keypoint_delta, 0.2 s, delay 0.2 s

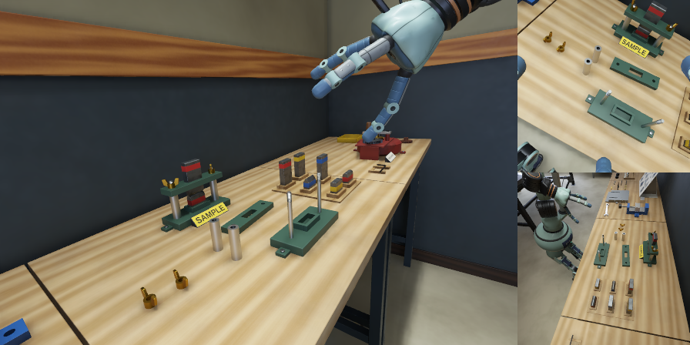R 122 11 414, -73 63 28, 49 19 85, 142, tips 0 -82 147, 71 41 147, -71 41 147. Base. Camera 1160, -2 28 96, 100 9 0

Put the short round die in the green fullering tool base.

R501500502499500499499501499 B539442567
